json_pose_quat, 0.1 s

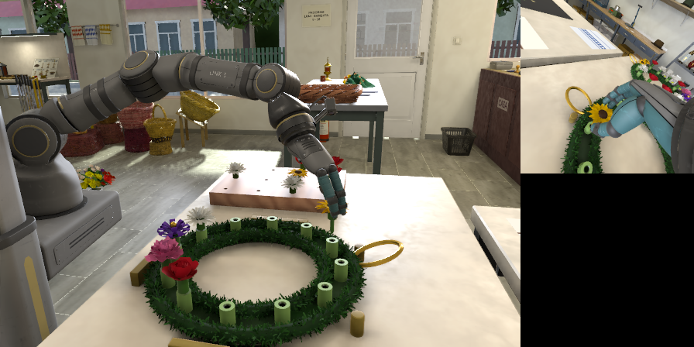R -70 -611 76, 9 -29 -95, -96 -30 0, 41, tips 13 13 104, 17 66 106, 4 67 106. Base. Camera -664 -597 317, 94 16 -31, 16 -99 -3
{"arm": {"position": [-0.070, -0.611, 0.076], "rotation": [0.090, 0.795, -0.586, 0.125], "gripper": 0.041, "thumb": [0.013, 0.013, 0.104], "index": [0.017, 0.066, 0.106], "middle": [0.004, 0.067, 0.106]}, "base": [0.000, 0.000, 0.000]}

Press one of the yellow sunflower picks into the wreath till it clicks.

{"arm": {"position": [-0.070, -0.611, 0.058], "gripper": 0.027, "thumb": [0.013, 0.025, 0.102], "index": [0.017, 0.058, 0.105], "middle": [0.004, 0.062, 0.105]}}
